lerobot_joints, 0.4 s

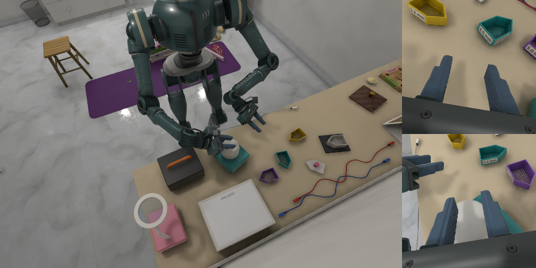R joints 46 13 -31 69 -98 73 -60, 574 -5 184, 10 85 -52, 99 -12 0, 30. L joints 39 27 -70 103 -10 -102 -84, 507 191 100, 66 50 -55, 61 -80 0, 42. Torso joints 439. Base. Camera 935 -226 962, -49 13 -86, 34 94 -6
{"right_j1.pos": 45.6, "right_j2.pos": 13.3, "right_j3.pos": -31.2, "right_j4.pos": 69.3, "right_j5.pos": -98.3, "right_j6.pos": 73.2, "right_j7.pos": -60.3, "right_grip.pos": 28, "left_j1.pos": 39.1, "left_j2.pos": 27.4, "left_j3.pos": -69.9, "left_j4.pos": 102.6, "left_j5.pos": -10.5, "left_j6.pos": -102.2, "left_j7.pos": -84.1, "left_grip.pos": 38, "t1.pos": 439.4, "forward.pos": 0.0, "left.pos": 0.0, "turn_left.pos": 0.0}

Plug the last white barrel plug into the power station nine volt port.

{"right_j1.pos": 45.6, "right_j2.pos": 13.3, "right_j3.pos": -31.2, "right_j4.pos": 69.3, "right_j5.pos": -98.3, "right_j6.pos": 73.2, "right_j7.pos": -60.3, "right_grip.pos": 28, "left_j1.pos": 33.7, "left_j2.pos": 37.9, "left_j3.pos": -64.1, "left_j4.pos": 106.1, "left_j5.pos": -8.1, "left_j6.pos": -104.4, "left_j7.pos": -78.2, "left_grip.pos": 38, "t1.pos": 439.4, "forward.pos": 0.0, "left.pos": 0.0, "turn_left.pos": 0.0}
